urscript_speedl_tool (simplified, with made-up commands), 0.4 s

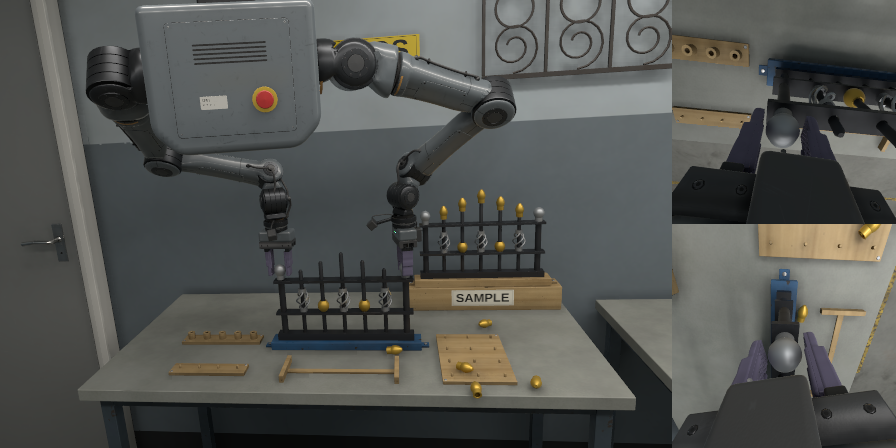R 166 470 1353, 0 100 0, 10 0 -99, 43. L -191 470 1396, 0 100 0, 98 0 -20, 43. Base. Camera 1468, -1 24 97, 100 6 0

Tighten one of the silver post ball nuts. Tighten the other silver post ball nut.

right: speedl(in_tool([0.001, 0.000, -0.001, 0.00, 0.00, -0.01]), a=5)
right: rq_move(194)
left: speedl(in_tool([-0.001, 0.000, 0.001, 0.00, 0.00, -0.01]), a=5)
left: rq_move(194)
set_base([0.000, 0.000, 0.000])
